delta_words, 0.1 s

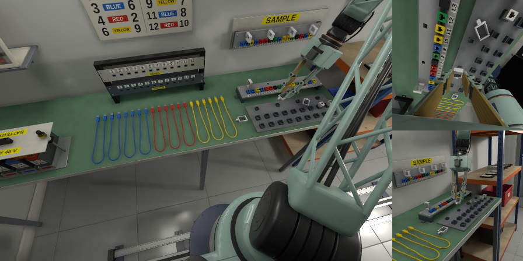R 461 632 649, -37 91 -20, 40 -4 -91, 31. Base. Camera 1579, 0 84 55, 100 0 0

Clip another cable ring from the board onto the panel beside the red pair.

R left 9 up 7 away 14 tipaway 3 cw 1 tipright 9 close 8 B500500500
